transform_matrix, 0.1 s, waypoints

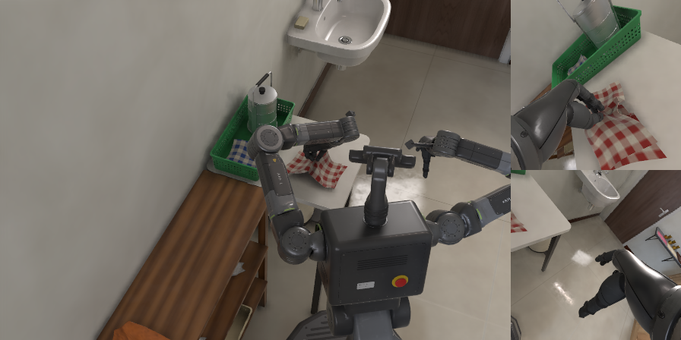R 386 -276 151, 1 0 -100, 98 -19 0, 96, tips 15 -12 123, 24 106 124, 7 106 126, -10 40 66, -21 39 60. L 532 59 68, 0 0 -100, -54 -84 0, 0, tips 14 -37 125, 24 -50 126, 6 -52 126, -10 -41 61, -22 -40 55. Base. Camera -883 466 1656, 65 -9 -75, -14 -99 -1
right matrix: 0.186 0.983 0.005 0.386 0.983 -0.186 0.001 -0.276 0.002 0.005 -1.000 0.151; gripper: 0.096; thumb: 0.015 -0.012 0.123; index: 0.024 0.106 0.124; middle: 0.007 0.106 0.126; ring: -0.010 0.040 0.066; little: -0.021 0.039 0.060
left matrix: 0.844 -0.537 0.003 0.532 -0.537 -0.844 -0.001 0.059 0.003 0.000 -1.000 0.068; gripper: 0.000; thumb: 0.014 -0.037 0.125; index: 0.024 -0.050 0.126; middle: 0.006 -0.052 0.126; ring: -0.010 -0.041 0.061; little: -0.022 -0.040 0.055
base: 0.000 0.000 0.000

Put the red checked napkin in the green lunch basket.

right matrix: 0.200 0.980 0.002 0.386 0.980 -0.200 0.003 -0.276 0.003 0.002 -1.000 0.151; index: 0.024 0.106 0.125; middle: 0.006 0.106 0.126; ring: -0.010 0.040 0.065
left matrix: 0.844 -0.537 0.001 0.531 -0.537 -0.844 -0.001 0.059 0.001 0.000 -1.000 0.100; thumb: 0.016 -0.043 0.124; index: 0.023 -0.047 0.125; middle: 0.006 -0.049 0.125; little: -0.021 -0.040 0.055
base: 0.000 0.000 0.001
